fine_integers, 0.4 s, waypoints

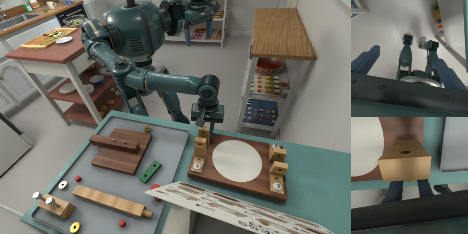R 606 -56 76, -1 0 -100, -72 -69 1, 26. L 313 163 287, 0 0 -100, 0 -100 0, 110. Base. Camera 931 -378 613, -61 36 -70, 59 80 -10
60643,-5576,7554,28839,-12272,-181,2634,31260,16299,28651,31407,18,-3,11000,0,0,0

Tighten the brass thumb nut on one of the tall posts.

60607,-5612,7534,20941,-23367,-402,2028,31261,16302,28644,31408,15,-7,11000,23,13,2
